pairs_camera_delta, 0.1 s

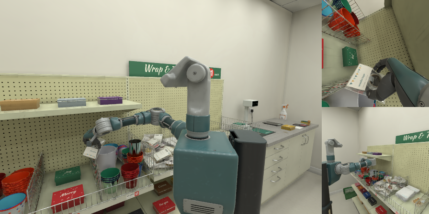R -400 225 926, -5 74 67, -94 -26 22, 61, tips 15 8 124, 24 84 125, 6 83 125, -10 41 60, -21 40 55. Camera 616, 0 -99 -14

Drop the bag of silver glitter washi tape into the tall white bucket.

position x=+17 y=-20 z=+20 rotation rx=+6.2 ry=-5.7 rz=-4.7 grip=-15 thumb thumb_x=+1 thumb_y=+6 thumb_z=+0 index index_x=+0 index_y=-3 index_z=+0 middle middle_x=+0 middle_y=-2 middle_z=+0 ring ring_x=+0 ring_y=+0 ring_z=+0 little little_x=+0 little_y=+0 little_z=+0
